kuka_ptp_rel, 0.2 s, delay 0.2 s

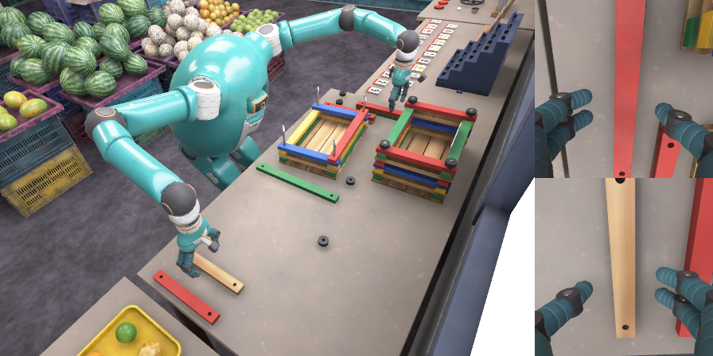R joints 109 131 -98 98 -73 76 -94, 315 -629 850, -1 -1 -100, -14 -99 1, 61, tips 0 -40 145, 12 39 146, -12 39 147. L joints 118 62 -81 75 -81 89 -60, 619 234 866, 0 1 -100, -16 -99 -1, 61, tips 0 40 145, 12 -39 146, -12 -39 147. Torso joints 355. Base. Camera 745 -940 1585, -39 61 -69, 89 45 -10

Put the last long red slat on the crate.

R: PTP_REL {A1 0.00, A2 -0.06, A3 0.00, A4 -0.05, A5 0.00, A6 0.01, A7 0.01}
R: GRIP(61.3)
L: PTP_REL {A1 -1.01, A2 -0.65, A3 -0.20, A4 -0.46, A5 -0.53, A6 -1.07, A7 -0.09}
L: GRIP(51.5)
L: SET_thumb({thumb_x 0.0, thumb_y -7.7, thumb_z 0.2})
L: SET_index({index_x 0.0, index_y 8.4, index_z 0.0})
L: SET_middle({middle_x 0.0, middle_y 8.0, middle_z 0.0})
